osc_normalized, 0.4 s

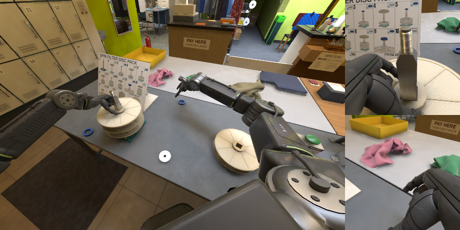R 695 -277 108, 28 51 -82, 88 -48 0, 51, tips 12 -4 105, 12 82 105, 5 37 62, -8 34 55, -18 33 50. L 612 76 154, -18 -55 -82, -95 31 0, 36, tips 13 -6 105, 13 -72 105, 5 -38 52, -9 -36 47, -18 -35 42. Base. Head -21 46. Camera 130 -29 540, 64 -25 -72, -36 -93 0

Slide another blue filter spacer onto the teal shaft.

[-0.044, -0.245, -0.282, -0.009, 0.005, -0.164, -0.26, 0.000, 0.000, 0.000, 0.000, 0.000, 0.000, 0.000, 0.000, 0.000, 0.000, 0.000, 0.000, 0.000, 0.000, 0.000, -0.107, 0.364, 0.170, 0.000, 0.000, 0.000, -0.23, -0.006, 0.049, 0.000, -0.008, -0.064, 0.000, 0.000, 0.008, 0.050, 0.002, 0.011, 0.037, -0.001, 0.010, 0.027, 0.000, 0.000, 0.000, 0.000, 0.000]
